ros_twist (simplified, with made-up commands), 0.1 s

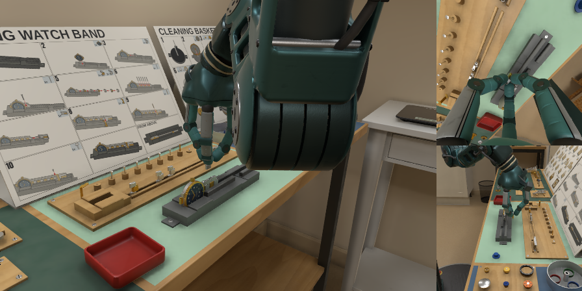R 254 -343 66, 1 0 -100, -94 35 -1, 6, tips 0 -12 153, 10 6 153, -10 6 153. Base. Camera 88 206 295, 25 -90 -35, -96 -28 3

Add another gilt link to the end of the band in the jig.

twist: {linear: {x: -0.123, y: -0.072, z: -0.019}, angular: {x: 0.00, y: 0.00, z: 0.00}}
gripper: {position: 0.002}
thumb: {thumb_x: 0.000, thumb_y: 0.000, thumb_z: 0.000}
index: {index_x: 0.000, index_y: 0.000, index_z: 0.000}
middle: {middle_x: 0.000, middle_y: 0.000, middle_z: 0.000}
cmd_vel: {linear: {x: 0.000, y: 0.000}, angular: {z: 0.00}}
